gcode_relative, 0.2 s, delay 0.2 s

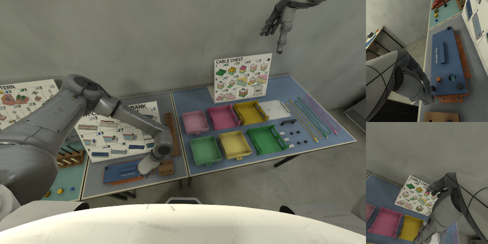R 630 -294 554, 0 0 -100, 100 0 0, 104, tips 9 -10 133, 25 112 135, 6 113 135, -11 113 131. L 326 179 56, 0 0 -100, 60 -80 0, 0, tips 18 -43 122, 19 -60 124, 7 -47 80, -11 -43 71. Base. Camera 128 0 784, 57 1 -82, 1 -100 0

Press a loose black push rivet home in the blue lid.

T2 G91 G1 X-1.0 Y-0.9 Z-7.1 A0.0 B0.0 C0.0 S0.1
T2 M100 (thumb) 0.3 -3.3 -1.4
T2 M100 (index) 0.3 2.6 -1.7
T2 M100 (middle) 0.1 0.2 -3.4
T2 M100 (ring) 0.0 -0.2 -2.9
